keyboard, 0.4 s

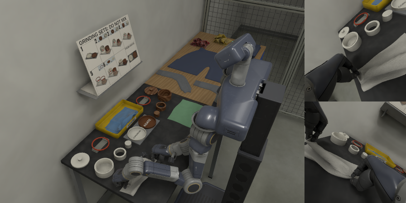R 13 1139 886, -31 95 -3, -84 -26 48, 0, tips 14 30 124, 18 43 123, 6 45 63, -10 43 56, -22 42 51. L -128 1128 732, 13 99 -7, 86 -15 -49, 0, tips 4 -44 124, 18 -46 124, 6 -45 63, -10 -43 56, -22 -41 51. Base. Camera 1170, 0 63 78, 100 -1 0

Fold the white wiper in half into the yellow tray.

L> d19 r17 s6 i1 q1 j2
